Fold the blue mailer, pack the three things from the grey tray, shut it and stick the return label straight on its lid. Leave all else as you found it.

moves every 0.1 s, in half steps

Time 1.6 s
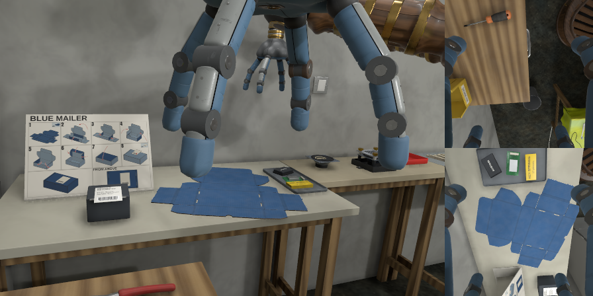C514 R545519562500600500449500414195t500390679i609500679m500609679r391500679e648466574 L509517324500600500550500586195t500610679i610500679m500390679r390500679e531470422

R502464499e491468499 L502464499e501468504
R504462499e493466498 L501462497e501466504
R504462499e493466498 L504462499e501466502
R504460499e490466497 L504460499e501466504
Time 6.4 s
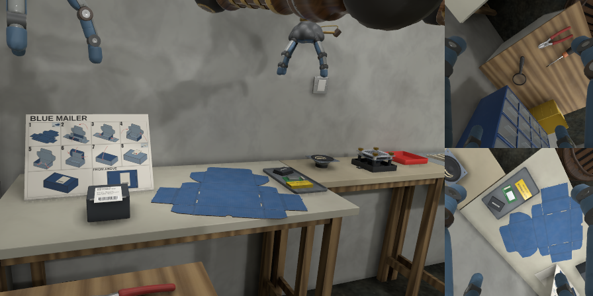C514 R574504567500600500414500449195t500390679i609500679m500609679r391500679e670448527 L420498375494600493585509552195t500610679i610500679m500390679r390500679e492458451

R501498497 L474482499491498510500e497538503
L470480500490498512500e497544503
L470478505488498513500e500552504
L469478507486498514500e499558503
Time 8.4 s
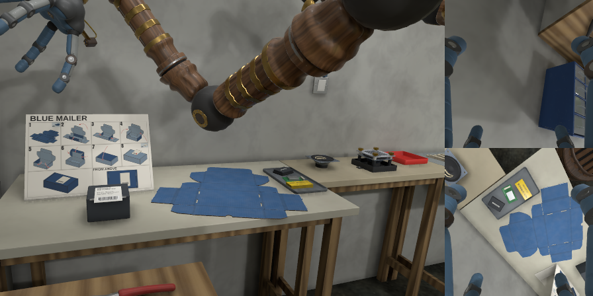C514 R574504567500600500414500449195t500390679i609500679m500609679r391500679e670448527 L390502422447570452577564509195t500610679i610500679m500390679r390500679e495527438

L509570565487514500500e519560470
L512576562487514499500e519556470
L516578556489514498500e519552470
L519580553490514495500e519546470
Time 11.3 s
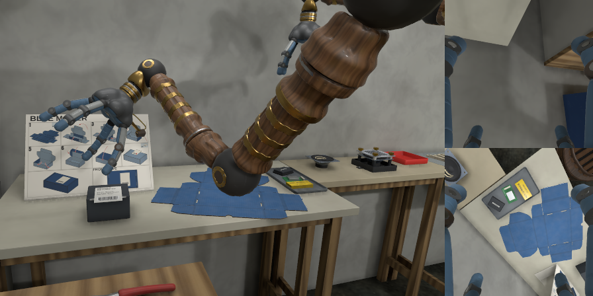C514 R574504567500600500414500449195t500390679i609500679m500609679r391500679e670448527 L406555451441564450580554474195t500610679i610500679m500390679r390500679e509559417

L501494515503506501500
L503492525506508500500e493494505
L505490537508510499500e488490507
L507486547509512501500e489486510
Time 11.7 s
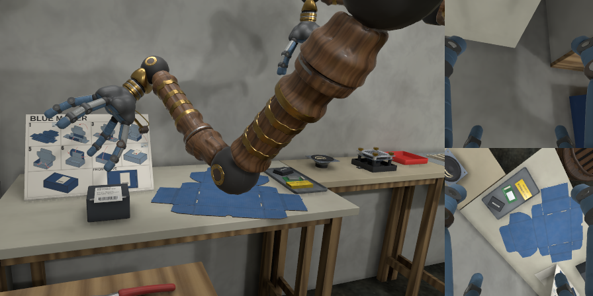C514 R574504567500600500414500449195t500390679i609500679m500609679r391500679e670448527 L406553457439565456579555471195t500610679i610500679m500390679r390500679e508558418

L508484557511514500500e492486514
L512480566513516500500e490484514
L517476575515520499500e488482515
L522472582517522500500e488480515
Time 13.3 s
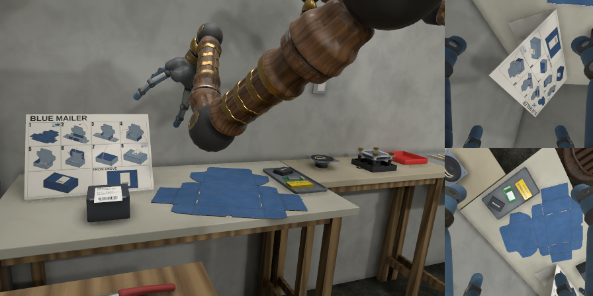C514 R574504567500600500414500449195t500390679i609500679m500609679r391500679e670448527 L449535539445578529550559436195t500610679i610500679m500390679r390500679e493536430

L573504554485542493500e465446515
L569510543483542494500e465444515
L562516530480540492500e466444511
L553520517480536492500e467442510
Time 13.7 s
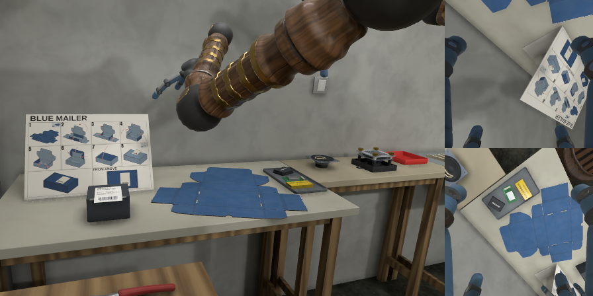C514 R574504567500600500414500449195t500390679i609500679m500609679r391500679e670448527 L465538549457584533529547417195t500610679i610500679m500390679r390500679e486525433

L545526507478534491500e469442507
L535530496476530492500e470442507
L525532487475526490500e472442504
L515532477475524490500e471442502
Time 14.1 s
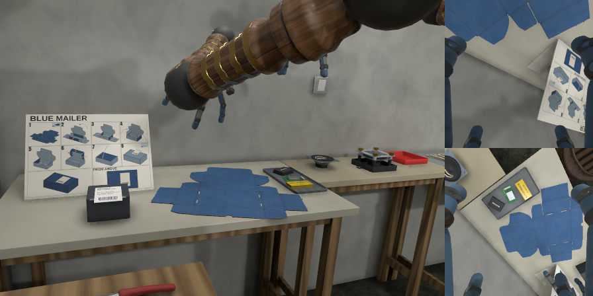C514 R574504567500600500414500449195t500390679i609500679m500609679r391500679e670448527 L473545549467591525511530405195t500610679i610500679m500390679r390500679e479513433

L506530470477520489500e472444500
L499530464477516489500e477446500
L492528460477514489500e479446501
L486526456477510489500e481446501
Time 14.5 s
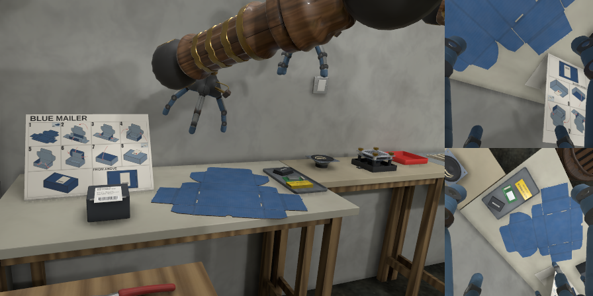C514 R574504567500600500414500449195t500390679i609500679m500609679r391500679e670448527 L474553542476596512500512401195t500610679i610500679m500390679r390500679e472502432

L479520454479506489500e485454499
L477516455479504491500e489456500
L473516455481502490500e489456500
L473512457484500491500e491460499
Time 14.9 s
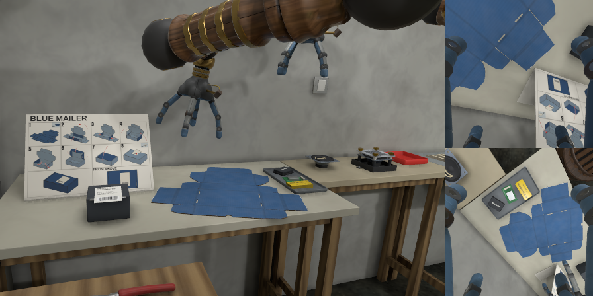C514 R574504567500600500414500449195t500390679i609500679m500609679r391500679e670448527 L469557532482598498497497400195t500610679i610500679m500390679r390500679e468492430

L474506458486500492500e493468498
L475504460486498492500e497466503
L473502463488498492500e498468505
L475500467491498493500e498480501
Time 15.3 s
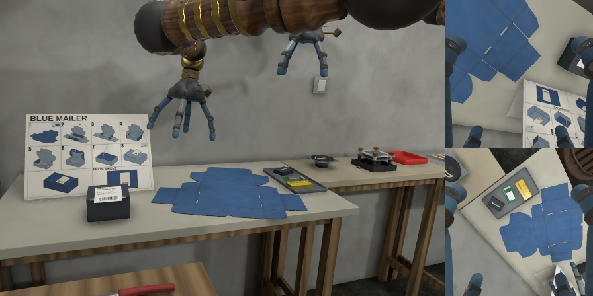C514 R574504567500600500414500449195t500390679i609500679m500609679r391500679e670448527 L463559524488599488497487401195t500610679i610500679m500390679r390500679e465484427

L478500470492496495500e501484504
L481500473492496496500e503484503
L484496480495498498500e505486507
L490496485497498497500e505490509
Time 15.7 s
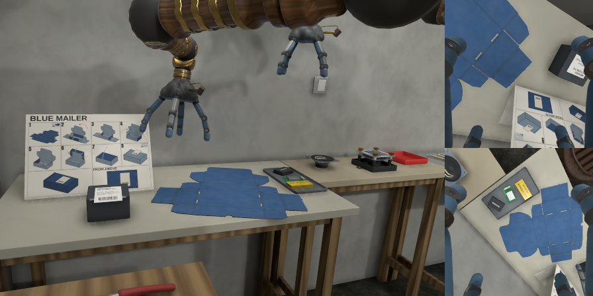C514 R574504567500600500414500449195t500390679i609500679m500609679r391500679e670448527 L459559518491598482499482402195t500610679i610500679m500390679r390500679e463479426

L493498488e505496509
L495496491
hold
hold
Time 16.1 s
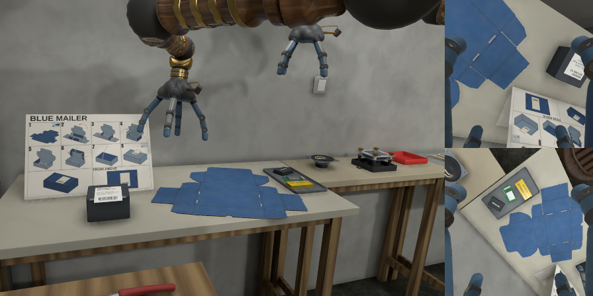C514 R574504567500600500414500449195t500390679i609500679m500609679r391500679e670448527 L458559517492598482499481402195t500610679i610500679m500390679r390500679e462478425

hold
R498520484499516498500 L501508497
R493542470499532496500 L501514497
R492550467500536496500 L501518497
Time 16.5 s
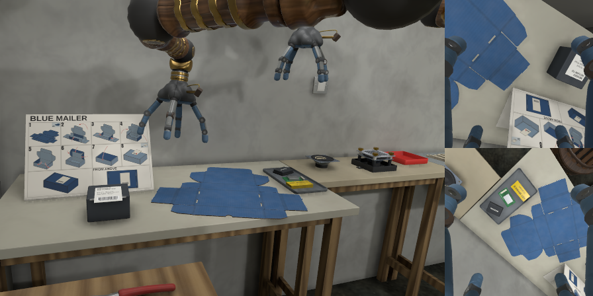C514 R573510563502600499407501463195t500390679i609500679m500609679r391500679e670450527 L458561517492598481499481402195t500610679i610500679m500390679r390500679e462479425

R492548467500536496500e487516505 L501516497499500498500
R493550464499536496500e489518504 L500516496
R494548466499536496500e485520506 L500516496500500500500
R494548466499536496500e483522506 L501518497
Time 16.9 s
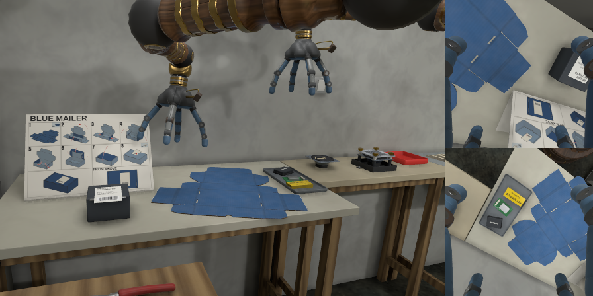C514 R571521556505600498401505491195t500390679i609500679m500609679r391500679e669453528 L458565517493598481499481402195t500610679i610500679m500390679r390500679e463482426

R492548467499536496500e485524506 L501516497
R492550467499536496500e485528506 L501516497
R493550469499534496500e481522505 L499516498
R492550467499534496500 L501516497
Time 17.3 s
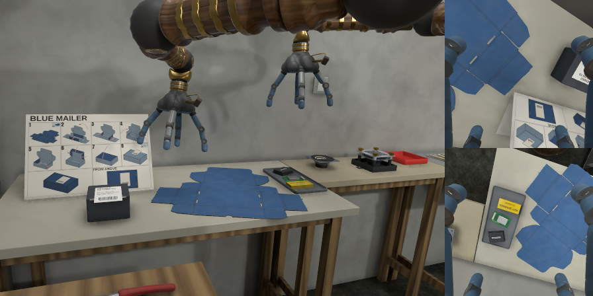C514 R569533549507600496402508518195t500390679i609500679m500609679r391500679e667457529 L458569517493598481499481402195t500610679i610500679m500390679r390500679e464484426

R494548466499536496500 L500516496
R494548466499536496500 L500516496
R493548469500536496500 L501516497
R493550469500536496500 L501516497
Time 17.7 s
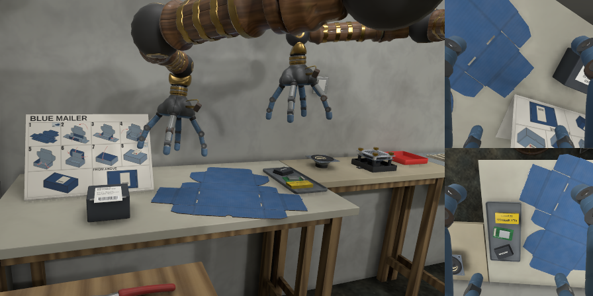C514 R568544543509599493411511545195t500390679i609500679m500609679r391500679e665462530 L458573517493598481499481402195t500610679i610500679m500390679r390500679e464486426

R495548468499536496500e484526504 L501516497
R494550466499534496500e482522502 L501516497
R492550467499534498500 L501516497e512508515
R495548468499536498500 L500518496
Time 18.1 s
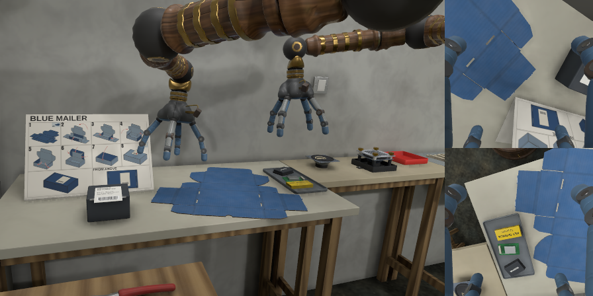C514 R566556536509599490427514567195t500390679i609500679m500609679r391500679e662467530 L458577517493598481499481402195t500610679i610500679m500390679r390500679e465488427

R495546470499536496500 L499512498
R494550466499536496500 L501516497
R492550467500536496500 L501516497
R494550466500536496500 L501518497
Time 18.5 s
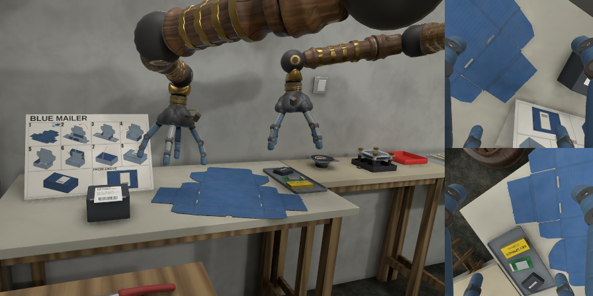C514 R564567529510599487450517585195t500390679i609500679m500609679r391500679e660474531 L458581517493598481499481402195t500610679i610500679m500390679r390500679e465490427

R495548468499536498500e483532500 L501516497
R495548468499536498500e485532499 L501514497
R495550468499534496500e487536499 L501516497
R495550468499534496500e482536498 L502518495
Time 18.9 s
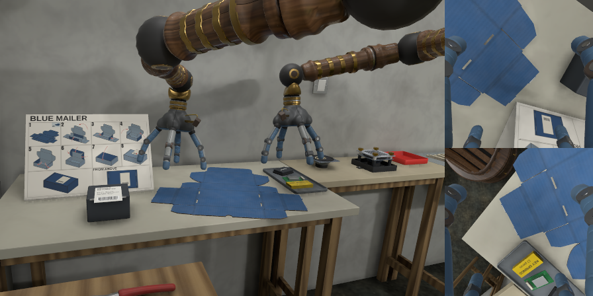C514 R563578522509598483476518595195t500390679i609500679m500609679r391500679e658480530 L457586517493598481499481402195t500610679i610500679m500390679r390500679e466492428

R495548468499536496500e489532498 L501516497
R493548469501536497500 L501516497500500500500
R495546470501534497500 L501514497
R497526480499520498500 L501506497
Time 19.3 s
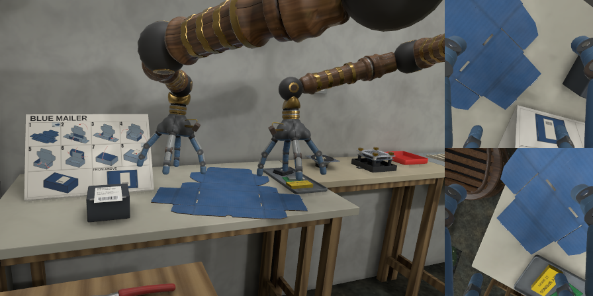C514 R561589516507598481502519598195t500390679i609500679m500609679r391500679e656487530 L457589517493598481499481402195t500610679i610500679m500390679r390500679e467495428

hold
hold
hold
L501498497
hold
R501498497
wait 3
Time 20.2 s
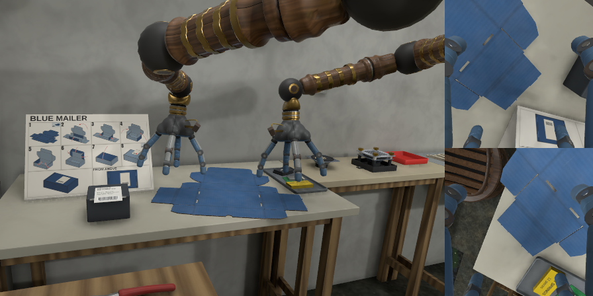C514 R561589515507598481502519598195t500390679i609500679m500609679r391500679e656488530 L457589517493598481499481402195t500610679i610500679m500390679r390500679e467495428

R501530497 L503530497
R501560497 L503560497
R501572497e483544494 L503574497e534540528
R500566500e480536492 L502566499
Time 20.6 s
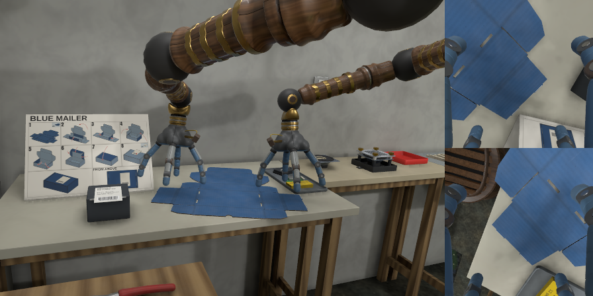C514 R561599515507598481502519598195t500390679i609500679m500609679r391500679e655494529 L458600517494598480499480402195t500610679i610500679m500390679r390500679e470500430

R499552498e485532493 L503550497
R500536496e487526494 L502534495
R500524496 L504524494
R500520496 L505518496
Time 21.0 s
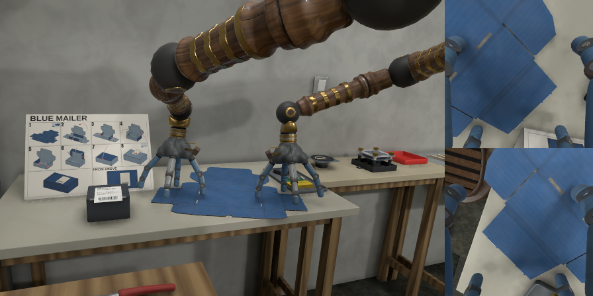C514 R561609515507598481502519598195t500390679i609500679m500610679r391500679e653499528 L458609517493598481499481402195t500610679i610500679m500390679r390500679e473505431

R499512498 L502514495
hold
hold
hold
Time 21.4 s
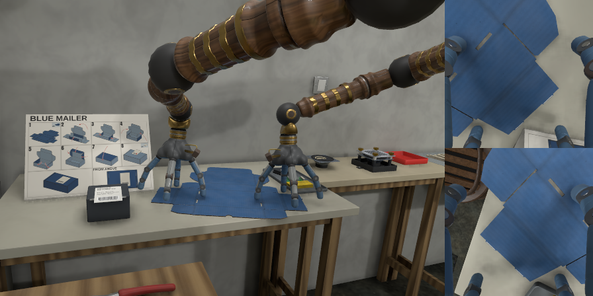C514 R561610515507598484502516599195t500390679i609500679m499610679r391500679e652499527 L458610516493598484499484401195t500610679i610500679m499390679r390500679e472506429

R501500497m502500500 L506502493
R499496496494500500500 L512496487m501500500
R495494493m503500500 L516494481
R494494489 L519496476494500500500m503502501
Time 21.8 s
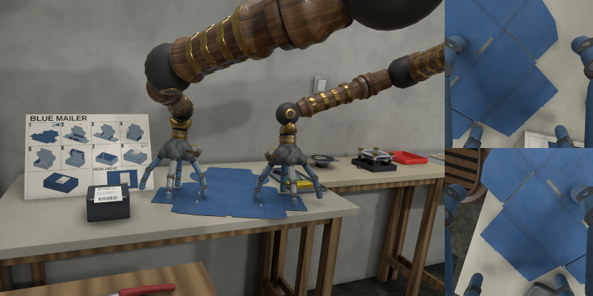C514 R560609515507598483502517598195t500390679i609500679m499611678r391500679e652499528 L460610515493598483499483402195t500610679i610500679m499388678r390500679e470505428

R493494488m502499501 L518496468494496500500
R493496488 L516496458496494500500m502503502
R496498489m499499500 L519498446497490499500m501504502
R500498487500498500500 L522498439497488499500m501504502e473502461
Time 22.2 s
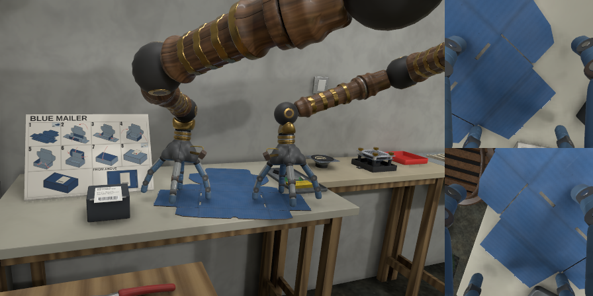C514 R558609512507598481502519598195t500390679i609500679m501610679r391500679e651500527 L463609507494598481504482402195t500610679i610500679m501388679r390500679e464506420

R507498485500492500500 L524498433497486499500m501504501e473500461
R517498483500488500500 L524498433497486499500m501505501e475506456
R523500481498486501500 L526498433497486499500e477508455
R526500478498484501500 L529500429497486499500e478510453
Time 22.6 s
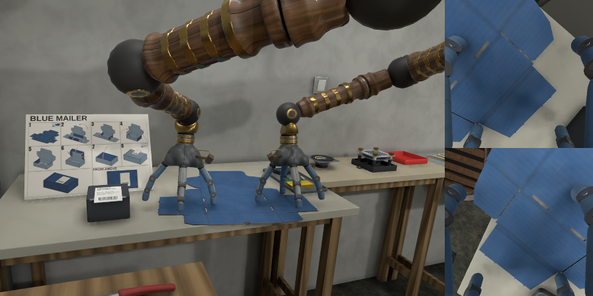C514 R561609509508598482495519598195t500390679i609500679m500610678r391500679e652499527 L469609492496598481515482403195t500610679i610500679m501392679r390500679e457506408

R527500475500482500500 L529498429497486499500m500501501e480510452
R525500476500482500500m500499501 L530498431497486499500e483510453
R523498476499482498500 L529500434497486499500e485506461
R523498476499482498500 L528500438497488499500m499500500
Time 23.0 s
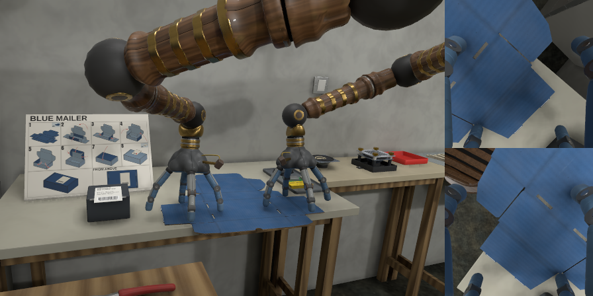C514 R567609504510598483481518596195t500390679i609500679m500611679r391500679e655498528 L475609477498598480526482405195t500610679i610500679m501391679r390500679e451507395

R523500476500484500500e503494501 L524498449497490499500
R521500477500484500500e501492502 L521500458497490499500
R516498481498486501500 L517500464497492499500
R512500485497490499500 L515498471497494499500
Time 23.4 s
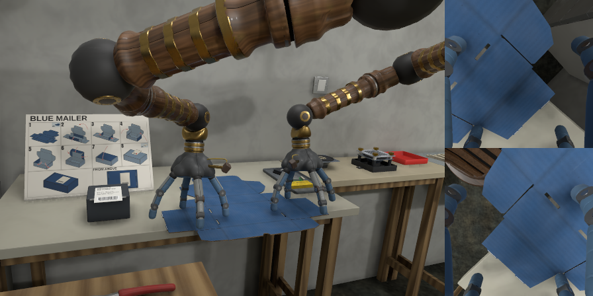C514 R571609499512598485469518593195t500390679i609500679m500610679r391500679e656496528 L479609467499598480532481407195t500610679i610500679m500390679r390500679e449508387

R509500490 L510498481m500501500
R505500496500498500500
R502500499
hold
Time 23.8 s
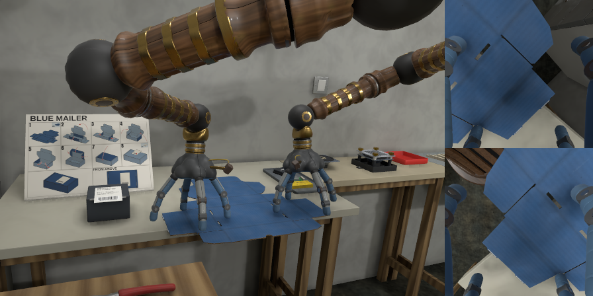C514 R572609498513598485467518593195t500390679i609500679m500610679r391500679e656496528 L481609465500598479534481408195t500610679i610500679m500390679r390500679e449508385

R502496499m500498500 L500494500
R507474506 L497470503
R508452510 L492448512500498500500
R495444487508498504500m500501500e494462507 L490448538504494500500m500499500e501478525
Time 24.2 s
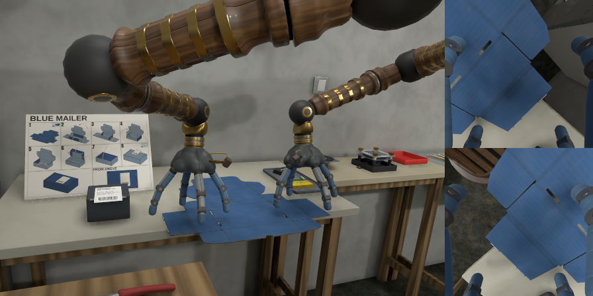C514 R572604500513598485467519593195t500390679i609500679m500608679r391500679e658493529 L479603467500598479534481408195t500610679i610500679m500391679r390500679e448506385

R479450454517494506500 L493464567509490501500e508484546
R464468430525492510500m500501500 L494486588510486503500e519496563
R455488419530492512500 L494504598512484504500e527512567
R452496411533490513500 L493512603515484505500e531516567
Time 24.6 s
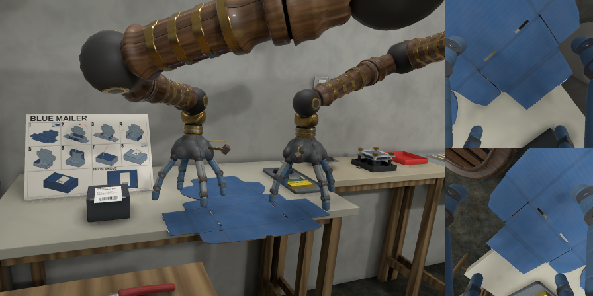C514 R565597487506600503462500592195t500390679i609500679m500610679r391500679e647488529 L478599485500599486543487411195t500610679i610500679m500390679r390500679e451504397

R452496411531490514500 L493514601515484505500e534512569
R452496411531490514500 L493512601515486505500
R454498410531492514500 L495510602515486507500
R454498410531492514500e368528449 L494512600515484507500
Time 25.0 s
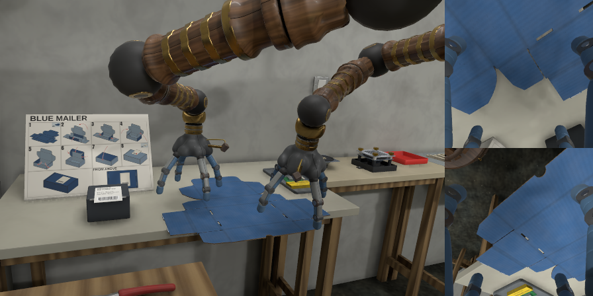C514 R553596469495596527457474586195t500390679i609500679m500610679r391500679e621492523 L475602508498600495554497416195t500610679i610500679m500390679r390500679e459507411

R455496412532490512500 L495512602517484505500
R455498412532490512500 L493512603517486505500e554508570
R457498418530492512500 L494510594515486507500e555504569
R475498450518494508500 L498504558e539506543
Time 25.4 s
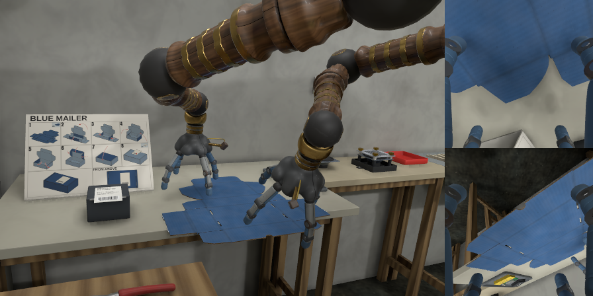C514 R542595451484586548455450574195t500390679i609500679m500610679r391500679e591499507 L474605531495600504563506423195t500610679i610500679m500390679r390500679e470508426

R494498483506496504500 Le516506515
hold
L504498499503500501500
hold
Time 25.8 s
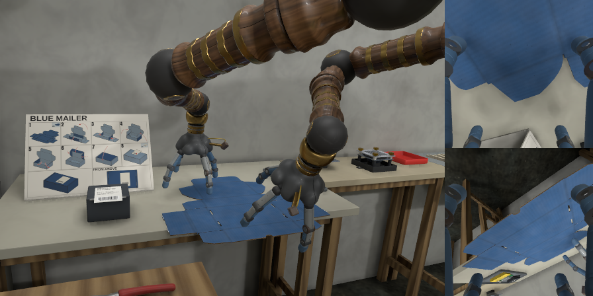C514 R541595449482585550455448572195t500390679i609500679m500610679r391500679e588499504 L474605533494600506564509424195t500610679i610500679m500390679r390500679e471509427

hold
hold
R504500500
R504500500
